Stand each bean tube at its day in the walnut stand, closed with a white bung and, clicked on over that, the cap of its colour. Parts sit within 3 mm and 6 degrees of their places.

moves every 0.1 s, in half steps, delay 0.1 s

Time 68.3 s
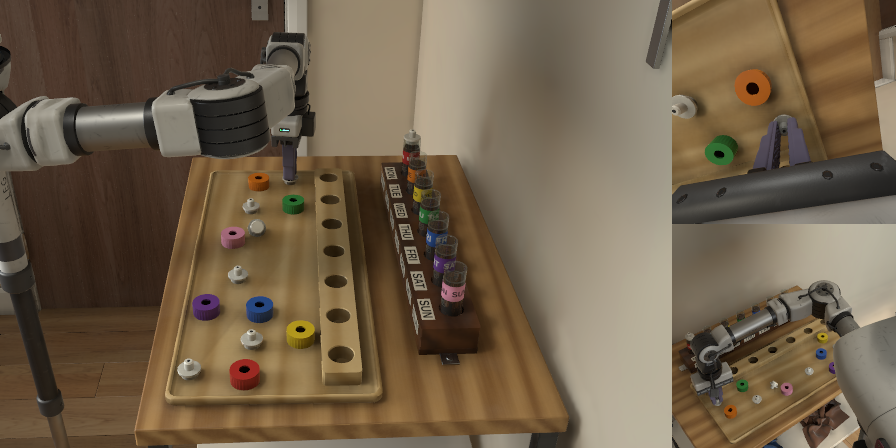C532 R484668564499600500510500600011e471601475

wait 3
R511478495
R527454490
R550438481
R569438474
R583442469
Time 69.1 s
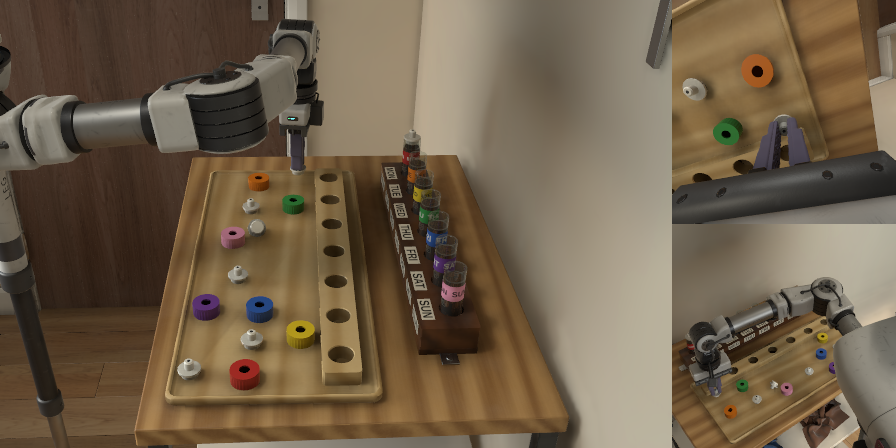C532 R489660562499600500510500600011e470597474

R589450467
R591454466
R591458466
R592460465
R592462465
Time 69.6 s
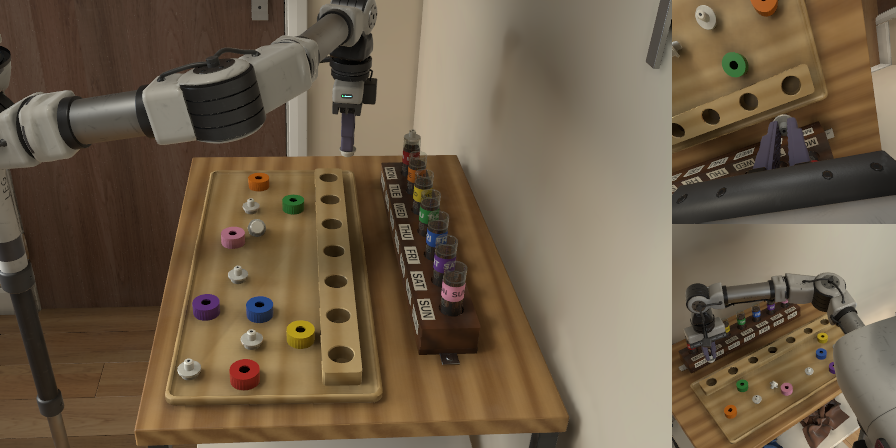C532 R512647553499600501509499600011e470594474

R594464464
R592468465
R577478471
R558488479
R531496489
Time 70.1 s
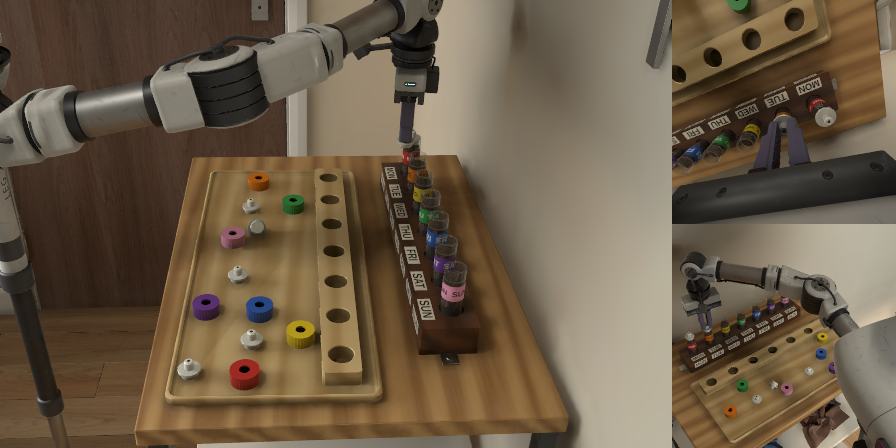C532 R535638544499600501509499600011e470593483

R512498497
hold
hold
R498516501
R497530499
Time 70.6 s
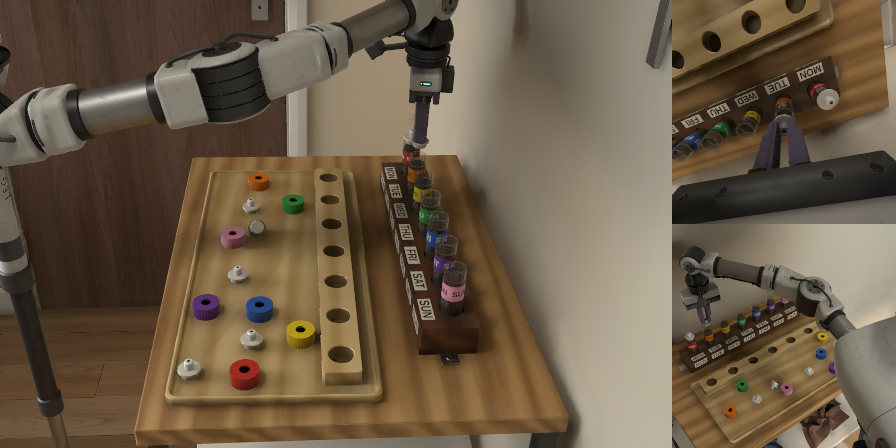C532 R539637542499600501509499600011e470593486

R497534499
R500530500
R500528500
R500528500
R500526500
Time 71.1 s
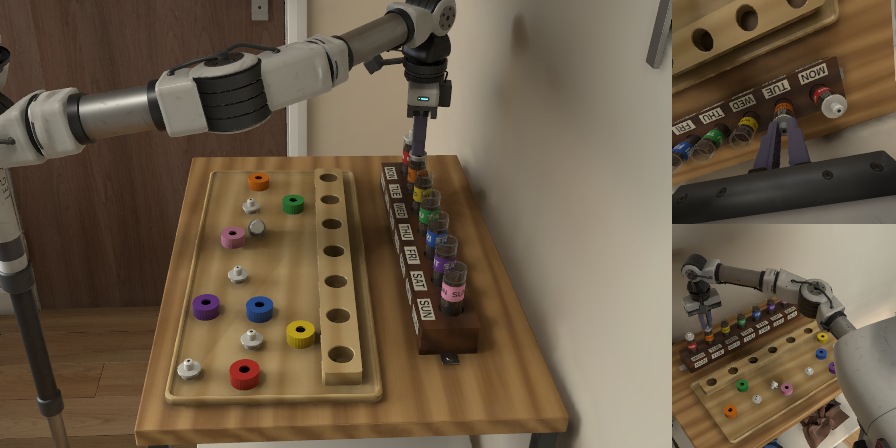C532 R539644542500600501509499600011e471596484

hold
hold
R499516498
R499508498498500501516
R499506498
hold
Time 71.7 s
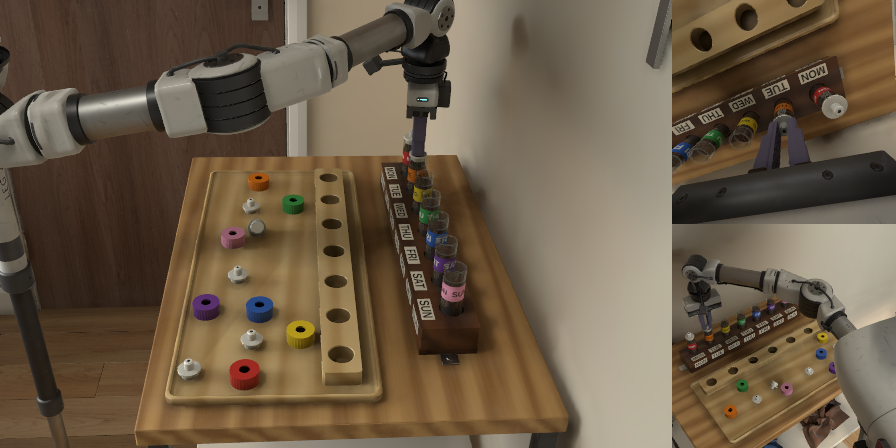C532 R539644542501600501509499600011e471596483

hold
R500504500
hold
R500498500
R499476498
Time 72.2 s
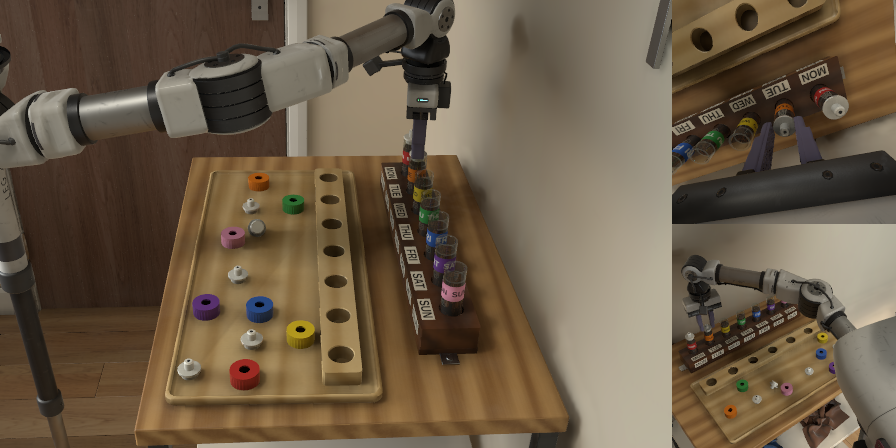C532 R539644542500600500509500600027e471596484

R492456498
R456468498
R416500493
R397522489
R394528491e483490420
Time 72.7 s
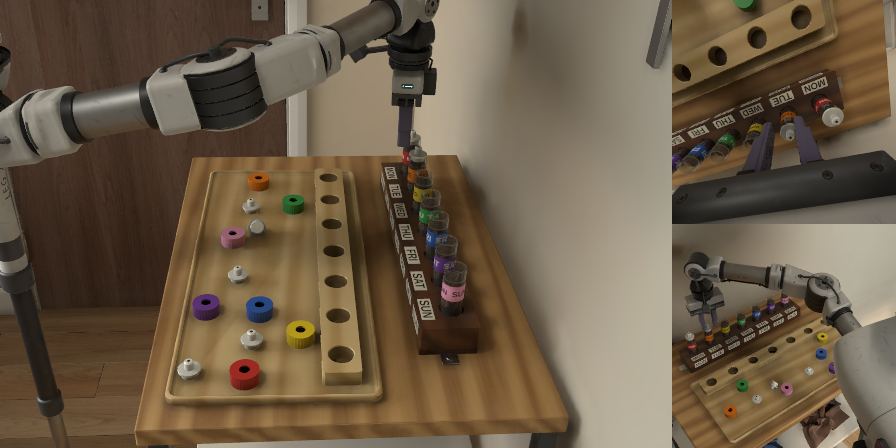C532 R530639542500600500509500600027e469592476

R395530493
R394530491
R394532491
R396532492
R396534492
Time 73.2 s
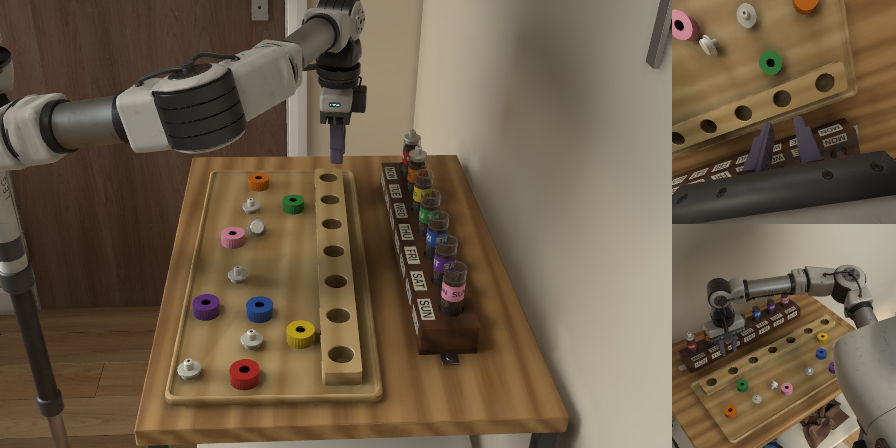C532 R503647540501600500510500600027e465590458

R396536492
R396538492
R402538493
R422538494
R445532496
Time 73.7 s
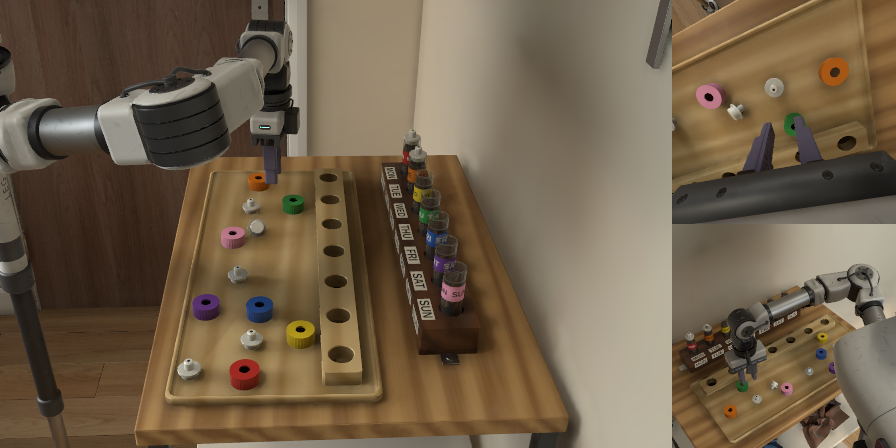C532 R476656538501600500510500600027e461591449

R470520498
hold
R500500500501500502500
hold
R500502500
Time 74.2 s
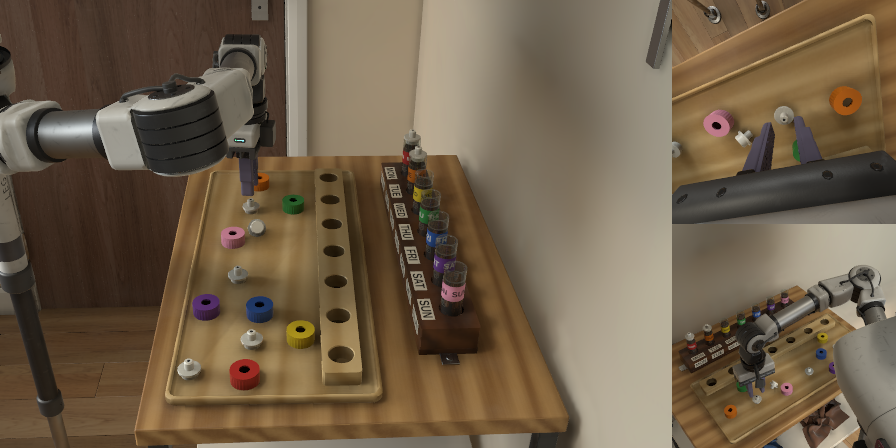C532 R469661537500600500510500600027e461592448

R500516500
R500530500
R500534500
R500530500500500500473
R498520501
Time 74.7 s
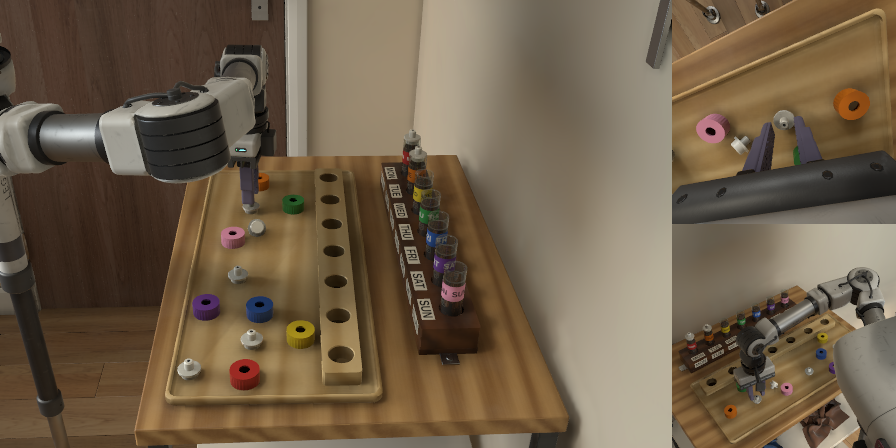C532 R469665537500600500510500600027e462595448

R500508500
R500502500
hold
hold
hold
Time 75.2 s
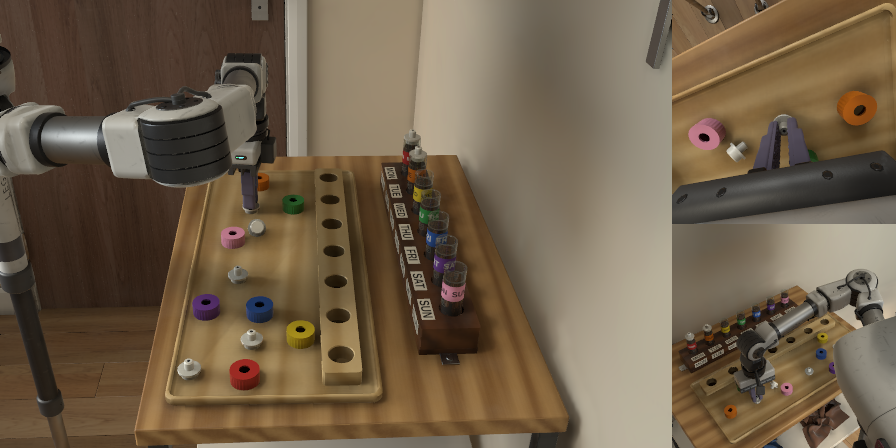C532 R469668537500600500510500600011e462596448

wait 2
R521482491
R544464483
R570452475
R584452471
R595454466
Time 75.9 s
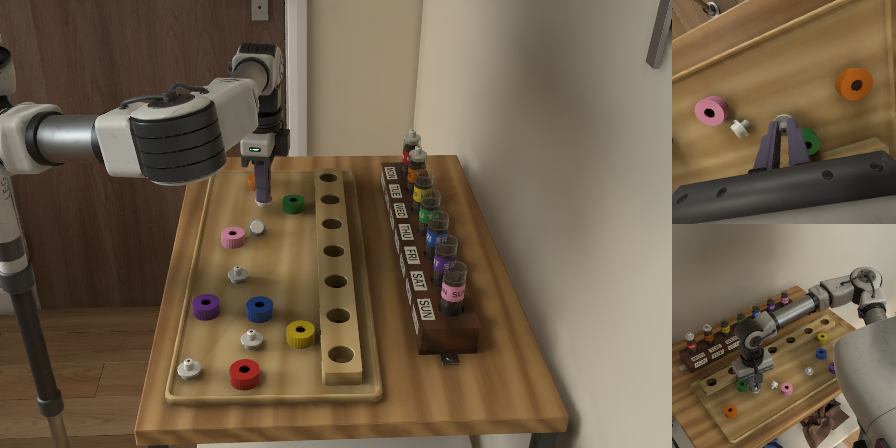C532 R475663535500600500510500600011e461594446

R598458464
R598460464
R598460464
R598462464
R598464464
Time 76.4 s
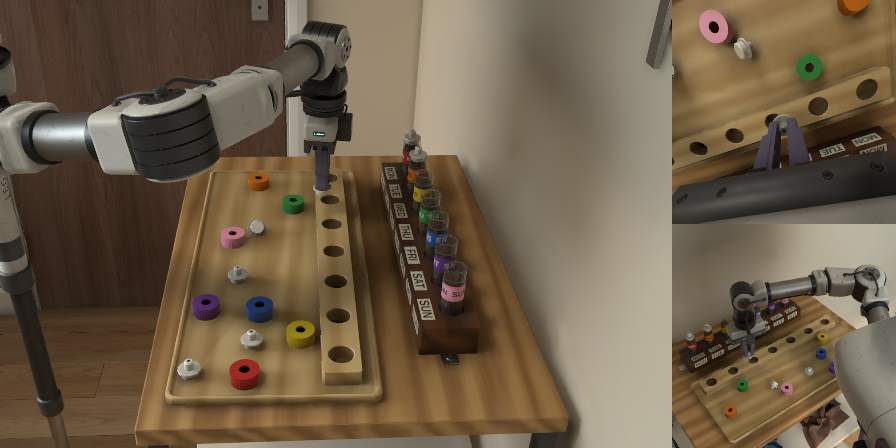C532 R502650525499600501510500600011e460592445

R598466464
R600466463
R600468463
R598470464
R584478471
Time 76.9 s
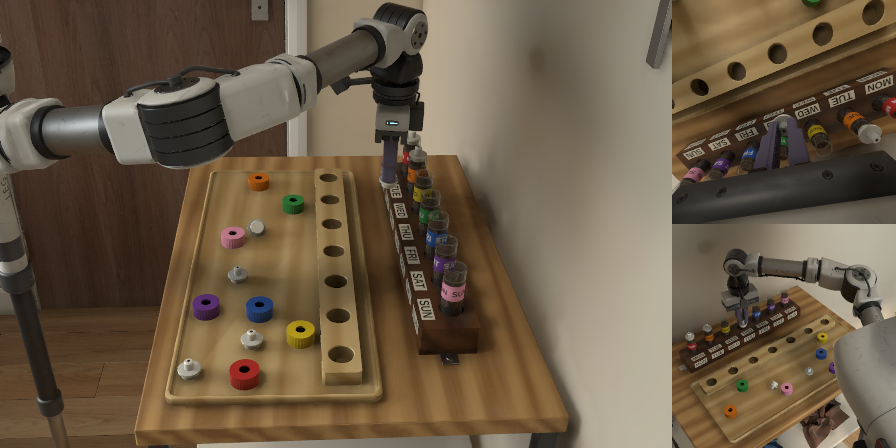C532 R528641514499600501509499600011e463592453

R562486478
R536494488
hold
hold
hold
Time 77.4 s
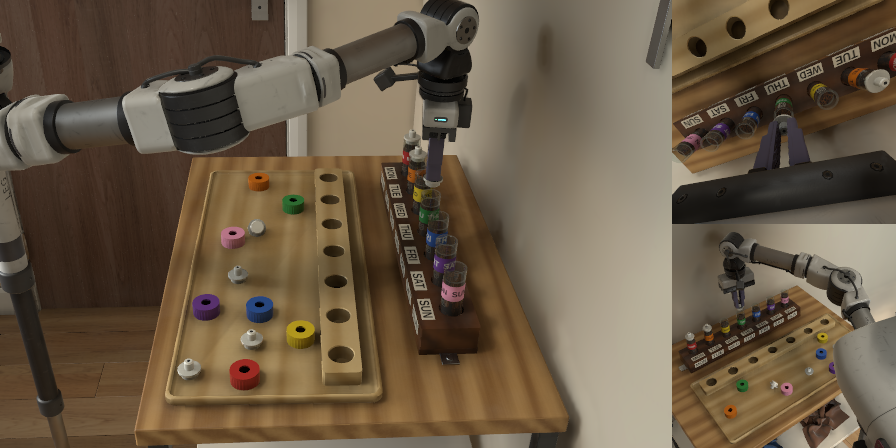C532 R542637509500600501509499600011e466592461

R500516500
R499530498
R499534498
R498528501
R498526501
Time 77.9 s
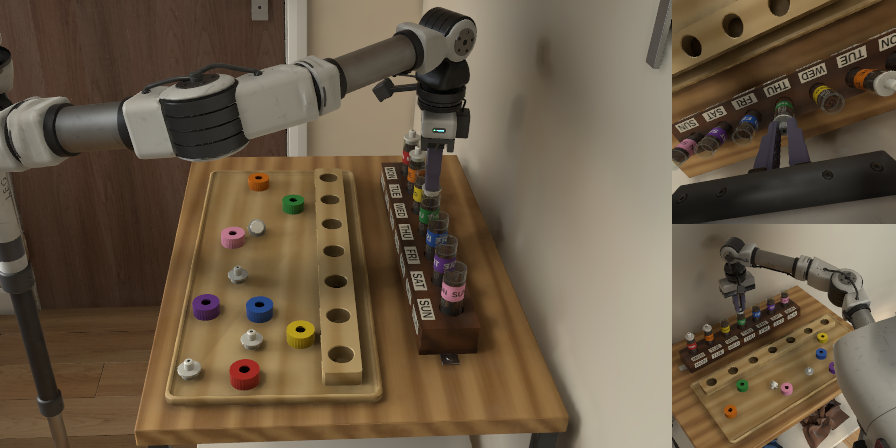C532 R541642509500600501510499600011e466594460

R500528500
R500526500
R500526500
hold
hold
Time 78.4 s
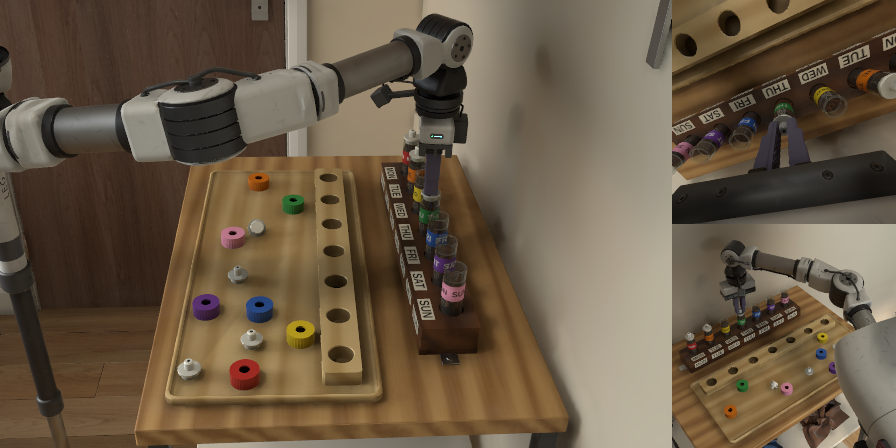C532 R541644509501600501510499600011e466595459

R500516500
R500508500499498503516
R500506500
hold
R500506500500500500500
hold
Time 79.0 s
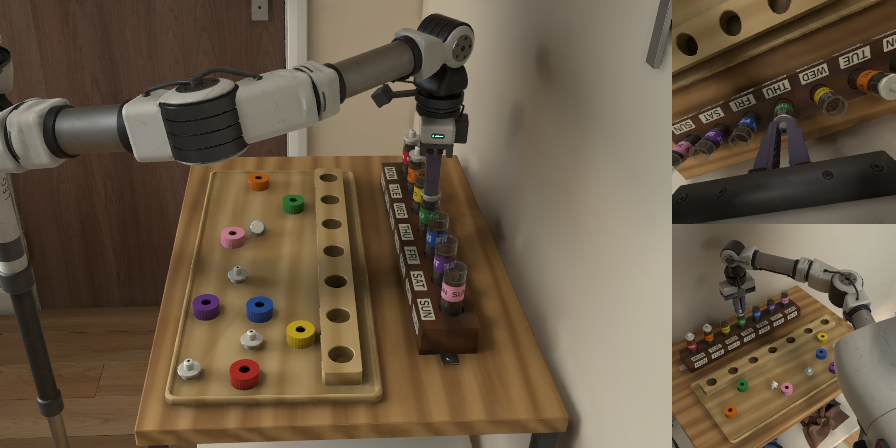C532 R541644509500600500509500600016e466595459

hold
R500498500
R497472499
R488450496
R451460484
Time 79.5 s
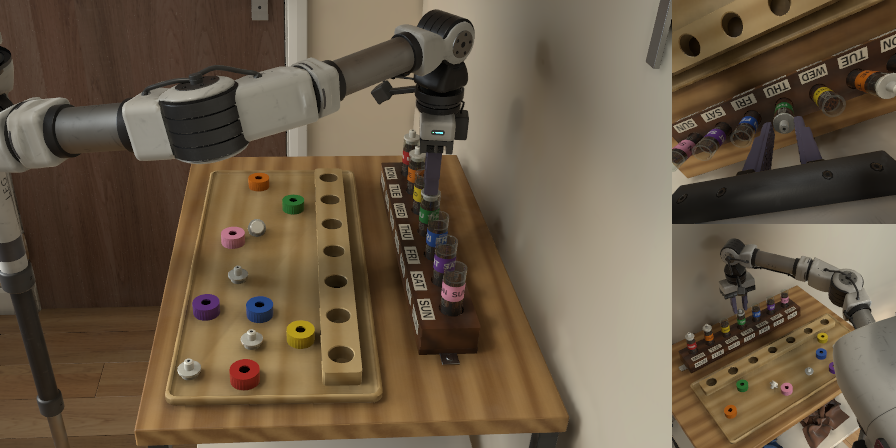C532 R541642509500600501509499600027e466594459

R414492471
R396516463
R392524464
R391530466
R393532465
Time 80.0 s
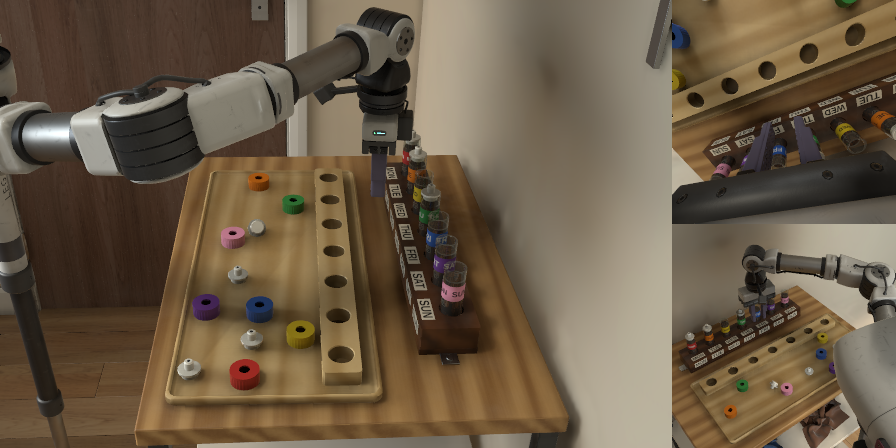C532 R518641502501600500509500600027e456590440

R393534465
R393536465
R394540467
R396540466
R396542466e433508446
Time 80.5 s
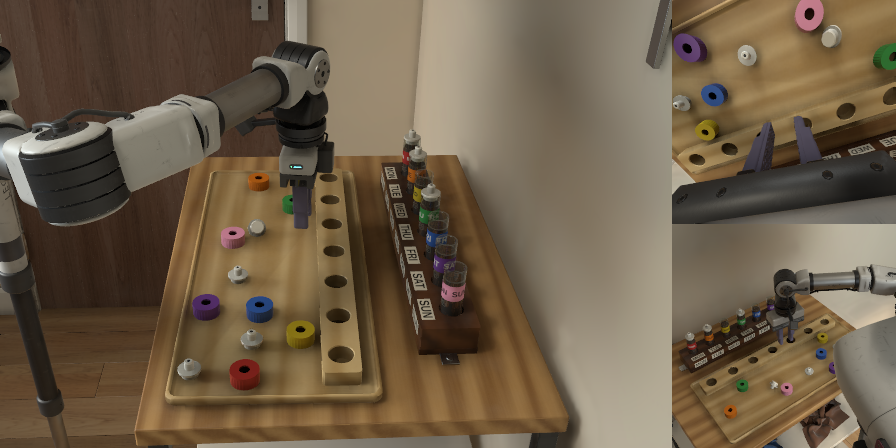C532 R490650493501600500509500600027e440592420

R400544468
R419542475
R442536481
R469522489
hold
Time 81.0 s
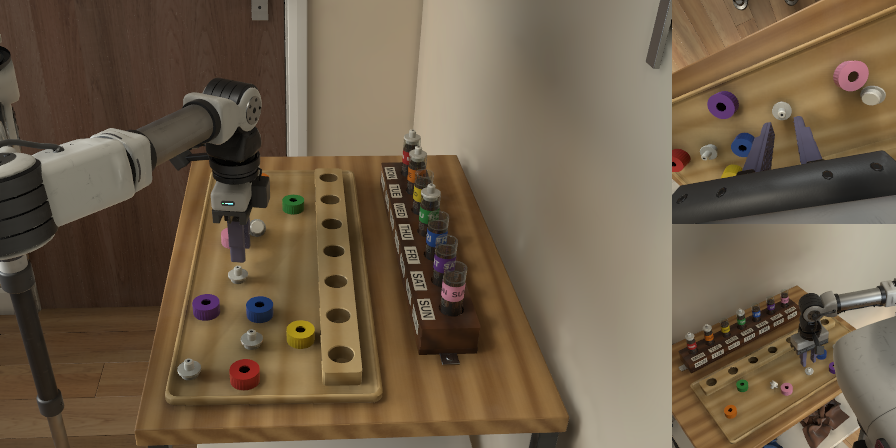C532 R470660486501600500509500600027e425595409

hold
hold
R500514500
R498530501
R498536501
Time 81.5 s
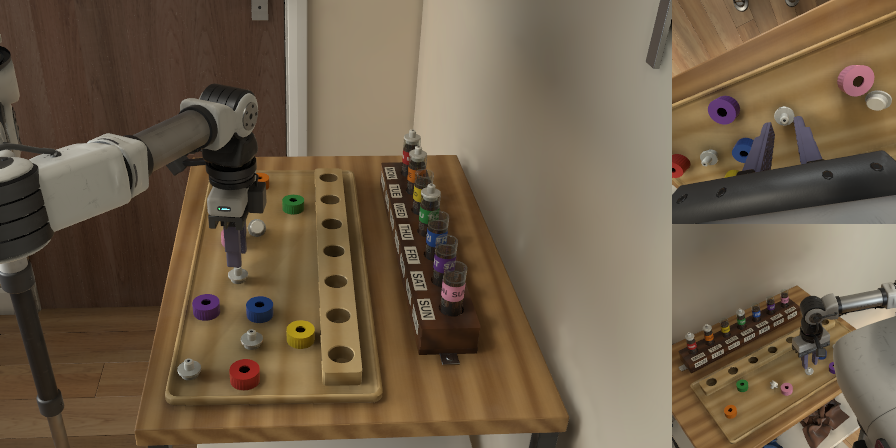C532 R469663486500600500509500600027e424596408

R501532502500500500473
R500520500
R500508500
hold
R502500499
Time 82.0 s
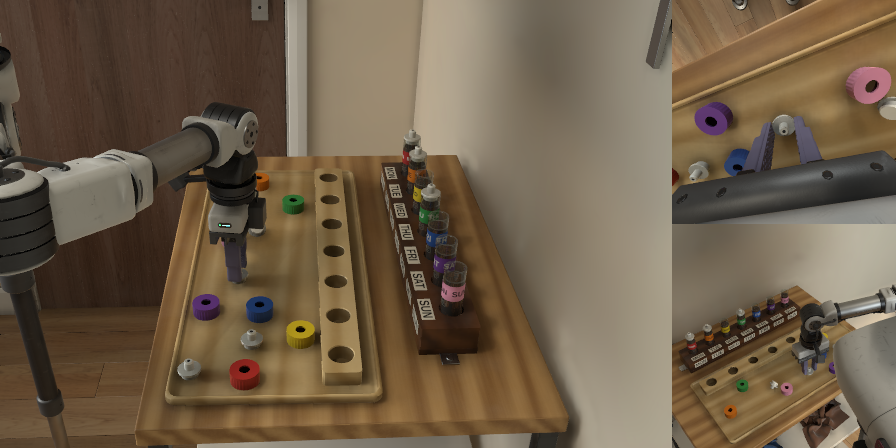C532 R469668486500600500509500600020e425599408

hold
hold
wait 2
R522486497
R549472494
R574462492
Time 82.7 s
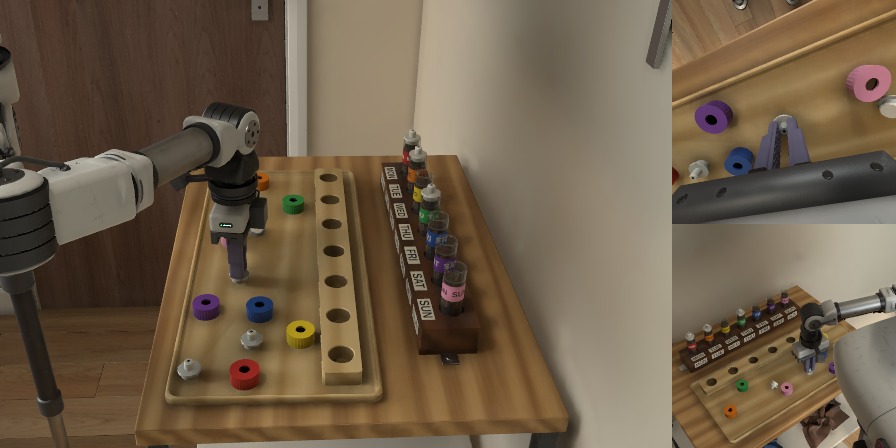C532 R471667486500600500509500600011e425599409

R590458491
R598456488
R599458487
R599460487
R600460489
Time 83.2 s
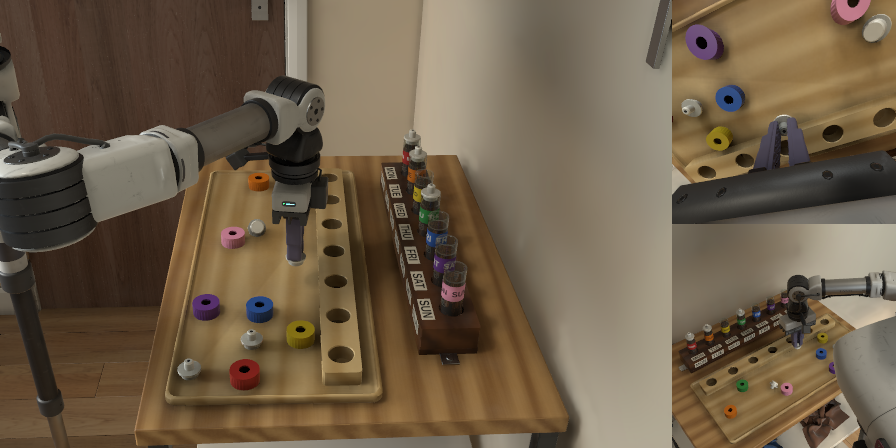C532 R491657483500600500509500600011e434595415

R600460489
R600460489
R602460487
R602462487
R602464487
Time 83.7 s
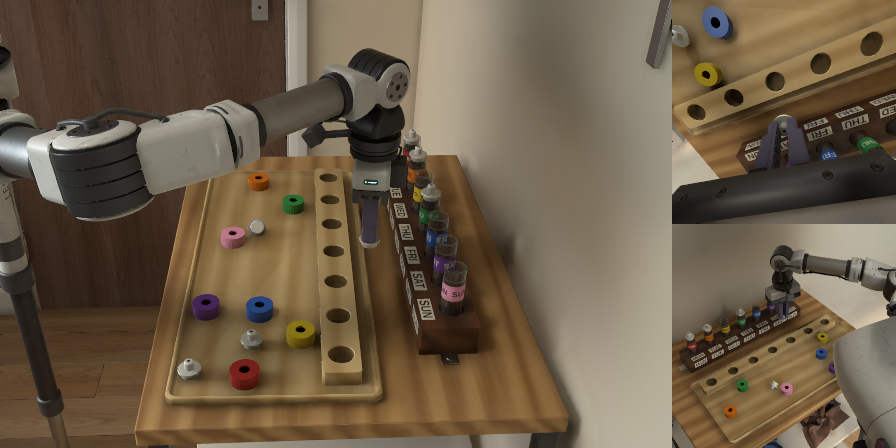C532 R520646480500600501509499600011e447593427

R598466488
R584474490
R564482491
R534492494
hold
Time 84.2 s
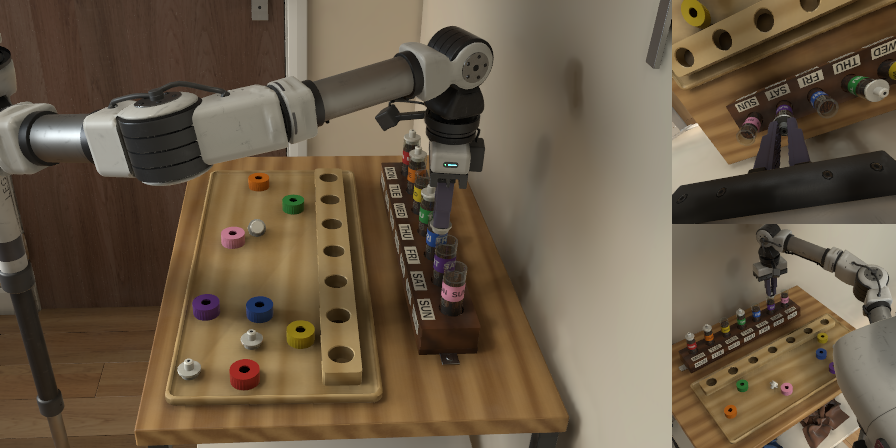C532 R541638477500600501509499600011e459592444

R502500499
hold
R500502500
R498516501
R498530501
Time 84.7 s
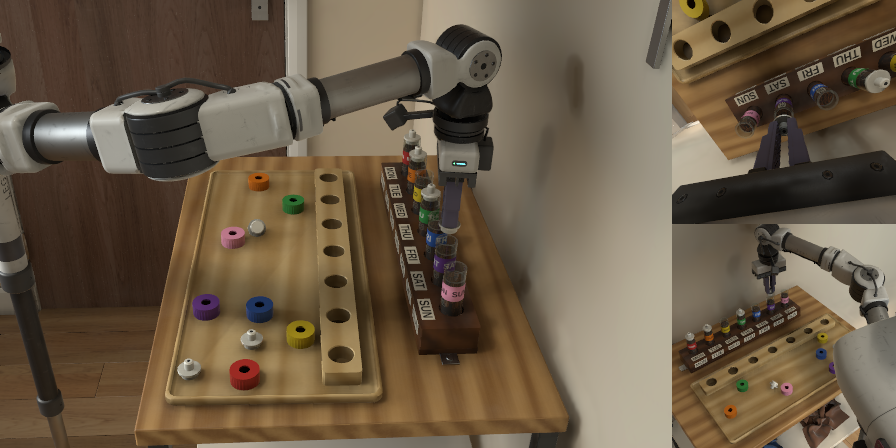C532 R544638476500600500509500600011e460592445

R498534501
R500530500
R499526498
R499528498
R500526500
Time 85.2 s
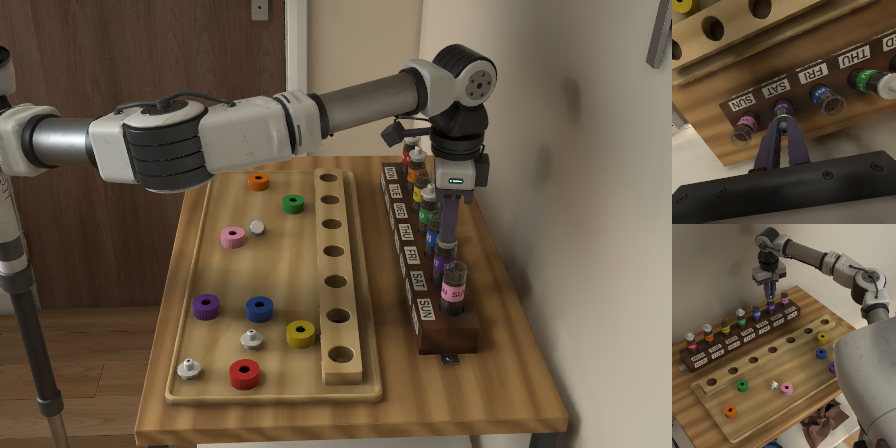C532 R544644477501600501509499600011e460595444

R500526500
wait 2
R500516500
R500508500499500503516
R500506500
hold
